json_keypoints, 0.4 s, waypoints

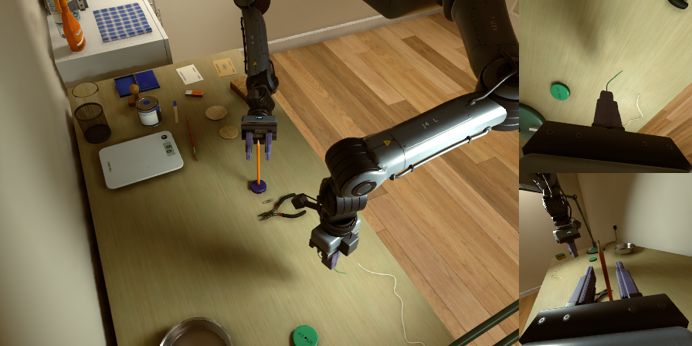R 495 222 884, 42 91 0, 91 -42 0, 38. L 470 544 848, 3 8 -100, -95 -30 -5, 0. Base. Camera 774 869 1611, -26 -61 -75, -92 40 0
{"right": {"points": [444.3, 113.0, 883.7, 469.0, 233.9, 883.7, 521.5, 209.3, 883.7]}, "left": {"points": [466.4, 534.8, 967.4, 460.6, 541.3, 847.3, 479.7, 547.3, 848.4]}, "base": [0.0, 0.0, 0.000]}

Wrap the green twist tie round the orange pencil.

{"right": {"points": [444.2, 113.6, 884.1, 469.1, 234.6, 883.4, 521.5, 209.9, 883.4]}, "left": {"points": [488.6, 437.4, 1006.1, 487.4, 453.3, 886.7, 506.5, 458.9, 889.0]}}
